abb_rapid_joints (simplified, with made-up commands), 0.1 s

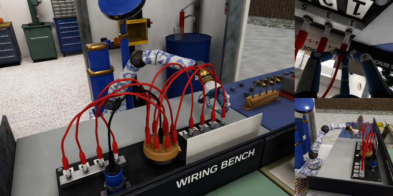R joints -52 28 -9 73 -57 49 -1, 632 347 102, 87 -9 -48, 19 97 15, 8, tips 0 -18 145, 6 6 143, -5 8 143. Torso joints 267. Base. Camera 1258 -283 592, -82 36 -45, 42 91 -4
MoveAbsJ [-52.4,28.1,-9.3,73.2,-56.8,49.5,-0.6], v10, fine, tool0;
g_MoveTo 8.2;
Set_thumb [0.0,-18.4,144.7];
Set_index [6.0,6.2,143.3];
Set_middle [-5.1,7.7,142.7];
Set_torso [267.4];
Set_base [0.0,0.0,0.0];

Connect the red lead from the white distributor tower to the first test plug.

MoveAbsJ [-52.1,28.8,-9.2,73.2,-56.5,49.1,-0.5], v80, fine, tool0;
g_MoveTo 21.0;
Set_thumb [0.0,10.2,127.9];
Set_index [-19.9,-11.4,117.5];
Set_middle [20.0,-10.8,118.7];
Set_torso [266.6];
